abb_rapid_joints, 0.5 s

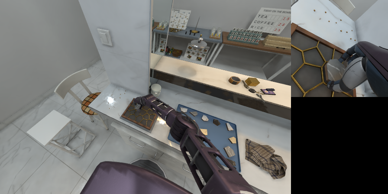R joints 54 -16 -87 41 64 -35 -12, 468 252 46, 1 2 -100, 36 93 2, 30, tips 11 10 104, 13 67 105, 5 38 54, -9 36 48, -18 34 44. Torso joints 823. Base. Camera 120 31 688, 56 25 -79, 41 -91 0
MoveAbsJ [53.7,-15.9,-87.0,41.2,64.1,-35.2,-12.1], vmax, fine, tool0;
g_MoveTo 29.8;
Set_thumb [11.4,9.7,104.2];
Set_index [12.7,66.7,105.2];
Set_middle [5.1,37.7,54.2];
Set_ring [-8.8,35.7,47.9];
Set_little [-18.1,34.5,43.6];
Set_torso [823.4];
Set_base [0.0,0.0,0.0];

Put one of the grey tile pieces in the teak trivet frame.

MoveAbsJ [52.6,-17.5,-86.4,37.1,65.7,-33.8,-15.6], vmax, fine, tool0;
g_MoveTo 26.7;
Set_thumb [12.1,10.4,104.5];
Set_index [12.7,66.4,105.2];
Set_middle [5.1,37.7,54.1];
Set_ring [-9.0,35.9,47.8];
Set_little [-17.8,34.5,43.5];
